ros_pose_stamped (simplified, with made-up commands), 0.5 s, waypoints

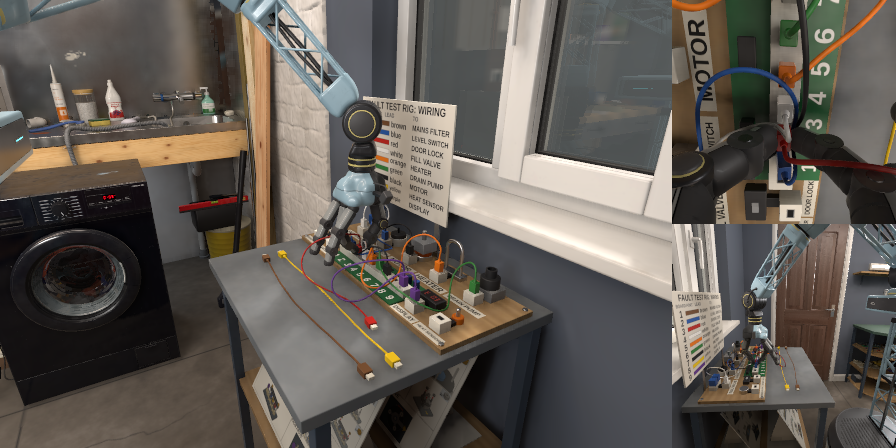R 773 48 61, -2 1 -100, -100 -3 2, 6, tips 0 -16 175, 30 94 176, 0 13 178, -30 100 174. Base. Camera 354 -707 447, 40 84 -36, 90 -44 -2
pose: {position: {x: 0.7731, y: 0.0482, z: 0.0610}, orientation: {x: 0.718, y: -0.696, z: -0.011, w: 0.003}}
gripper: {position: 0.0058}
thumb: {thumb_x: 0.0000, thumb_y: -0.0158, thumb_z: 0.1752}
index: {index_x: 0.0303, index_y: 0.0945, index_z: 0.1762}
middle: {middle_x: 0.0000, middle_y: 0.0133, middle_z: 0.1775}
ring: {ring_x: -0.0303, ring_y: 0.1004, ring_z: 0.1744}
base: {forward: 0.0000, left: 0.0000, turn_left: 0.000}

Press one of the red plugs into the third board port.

pose: {position: {x: 0.7734, y: 0.0482, z: 0.0613}, orientation: {x: 0.718, y: -0.696, z: -0.010, w: 0.003}}
gripper: {position: 0.0267}
thumb: {thumb_x: 0.0000, thumb_y: -0.0269, thumb_z: 0.1760}
index: {index_x: 0.0303, index_y: 0.1243, index_z: 0.1570}
middle: {middle_x: 0.0000, middle_y: 0.0245, middle_z: 0.1781}
ring: {ring_x: -0.0303, ring_y: 0.1236, ring_z: 0.1583}
